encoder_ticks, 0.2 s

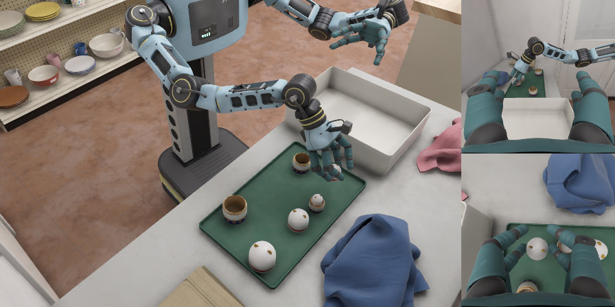R joints 68 7 -40 57 30 -75 109, 731 -100 900, 61 11 -79, 17 -98 0, 27, tips 19 -22 131, 19 21 131, -19 23 132, -19 -26 132. L joints 43 37 -13 86 -60 77 -147, 545 153 1054, 14 -99 -7, -99 -14 -3, 112, tips 19 66 131, 19 -66 131, -19 -66 131, -19 66 131. Torso joints 579. Camera 1036 -665 1589, -55 42 -72, 63 78 -2
2817,2130,1596,2697,2387,1193,3288,27,19,-22,131,19,21,131,-19,23,132,-19,-26,132,2543,2465,1905,3032,1362,2929,375,112,19,66,131,19,-66,131,-19,-66,131,-19,66,131,579

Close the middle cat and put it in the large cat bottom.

2816,2186,1616,2721,2422,1182,3248,27,19,-22,131,19,21,131,-19,15,130,-19,-16,130,2542,2465,1904,3032,1362,2929,375,112,19,66,131,19,-66,131,-19,-66,131,-19,66,131,579
